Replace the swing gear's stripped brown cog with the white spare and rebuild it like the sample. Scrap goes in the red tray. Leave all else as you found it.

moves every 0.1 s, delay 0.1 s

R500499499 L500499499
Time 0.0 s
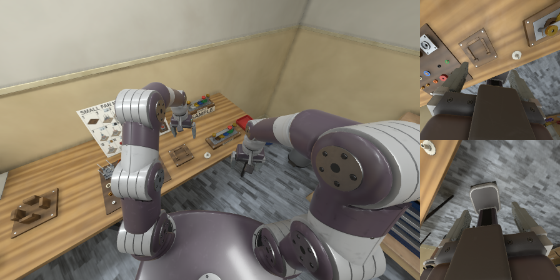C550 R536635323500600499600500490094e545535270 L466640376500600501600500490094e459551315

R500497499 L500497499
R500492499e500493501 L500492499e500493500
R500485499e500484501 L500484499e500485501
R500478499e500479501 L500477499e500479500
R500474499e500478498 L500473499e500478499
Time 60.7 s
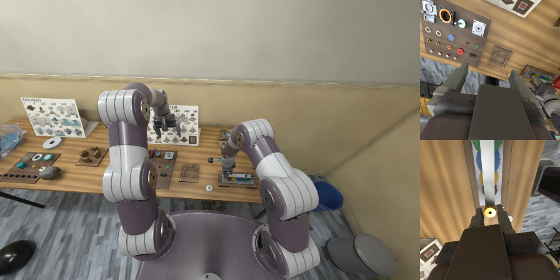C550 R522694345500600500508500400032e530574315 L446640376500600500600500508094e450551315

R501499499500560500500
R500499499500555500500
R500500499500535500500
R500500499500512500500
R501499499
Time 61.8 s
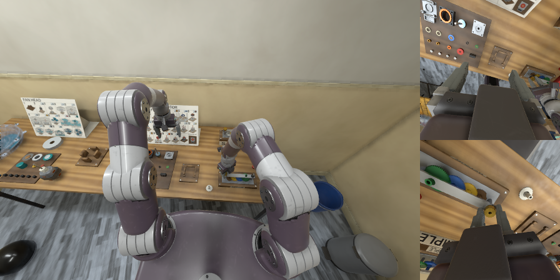C550 R522694345500600500418500443028e531574315 L446640376500600500600500508094e450551315

R500499499501441500500
R500499499501440500500
R500499499500440500500
R500499499500440500500
R500499499501440500500
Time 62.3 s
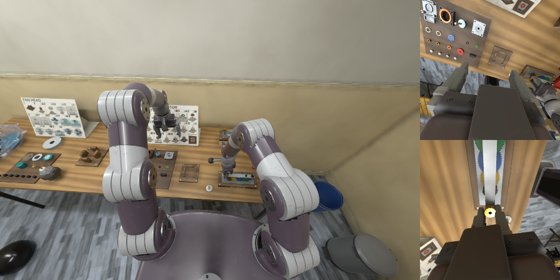C550 R522694345500600500522500402024e531574315 L446640376500600500600500508094e450551315

R500499499501440499500
R500499499501441499500
R500499499500440500500
R500499499500441500500
R500499499500440500500
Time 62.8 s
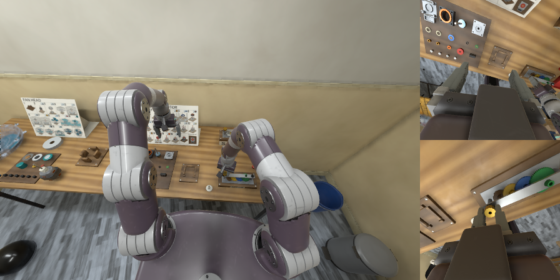C550 R522694345500600500597500477024e530574315 L446640376500600500600500508094e450551315

R500499499500441500500
R500499499501441500500e499499504 Le500501500
R500499499501441500500
R499499499501440499500
R499499499501440499500
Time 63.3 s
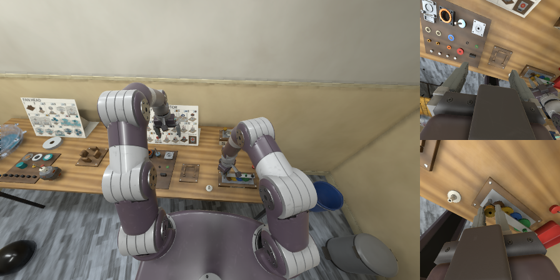C550 R522694345499600500565501576024e530574316 L446640376500600500600500508094e450551314

R499499499501440500500
R499499499501440500500
R499499499501441500500
R499499499501441500500
R499499499501440500500
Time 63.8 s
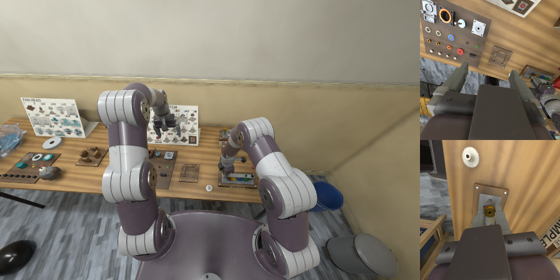C550 R522694345500600499460500592024e530574316 L446640376500600500600500508094e450551314

R499499499501440500500
R500499499501440500500
R500499499501449500510
R500499499500490500508
R500499499500534501500
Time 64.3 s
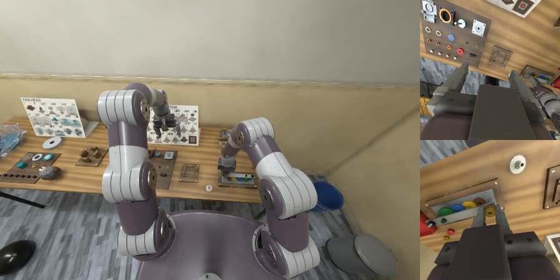C550 R522694345500600500402500517025e530574316 L446640376500600500600500508094e450551314

R500500499500555501500
R501500499500560500500
R501499499500559500500
R500499499500559500500
R500499499500560500500
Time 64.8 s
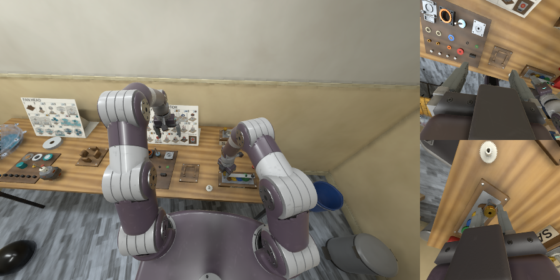C550 R522694345500600500444500583032e531574316 L446640376500600500600500508094e450551314

R501499499500560501500
R501499499500560501500
R501499499500560500500
R500499499500559500500
R500500499500559501500
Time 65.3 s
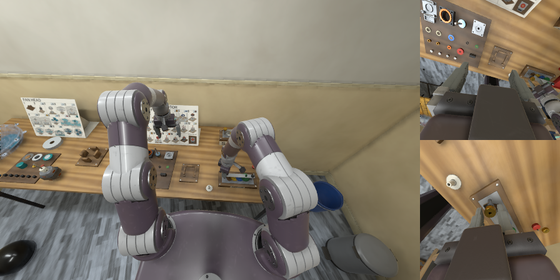C550 R522694345500600500550500587032e530574316 L446640376500600500600500508094e450551315

R500500499500560501500
R501499499500560501500
R501499499500559501500
R501499499499559501500
R500499499499559500500
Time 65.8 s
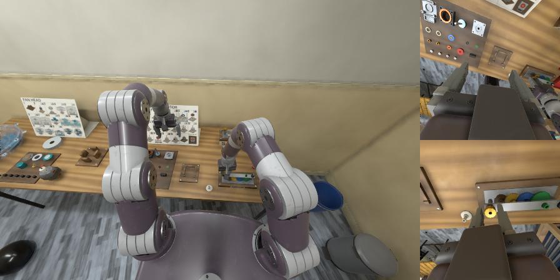C550 R522694345500600500600500495032e531574316 L446640376500600500600500508094e450551315

R500499499500559500500
R500499499500560500500
R501499499500560501500
R501499499500560501500
R501500498500560500500
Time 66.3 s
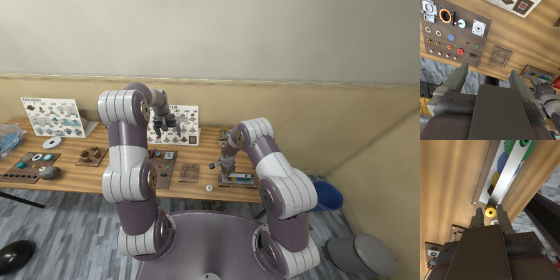C550 R522694345500600500550500413032e531574316 L446640376500600500600500508094e450551315

R500499499500559500500
R500499499500559500500
R500499499500560501500
R501500499500552501467
R501499499500510500500
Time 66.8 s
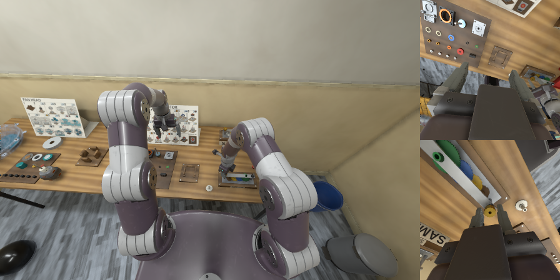C550 R522694345500600500445500417032e531574316 L446640376500600500600500508094e450551315

R500499499501466499500
R500499499501444499500
R500498499501440500500
R500498499500440500500
R500498499500440499500
